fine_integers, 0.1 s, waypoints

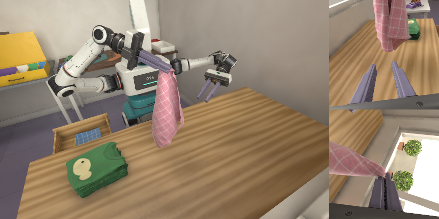R 531 -71 1237, 68 62 -40, 29 27 92, 2. L 481 147 1014, 29 -84 -46, -94 -33 1, 36. Base. Camera 1014 -312 1450, -74 34 -59, 45 89 -6
53085,-7066,123669,9293,21142,13887,180,48064,14698,101439,18502,-13048,11197,3550,0,0,0

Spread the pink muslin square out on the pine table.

52387,-6835,123652,7633,22313,14771,0,47356,14446,101907,17739,-13472,10986,3550,-2,0,-10
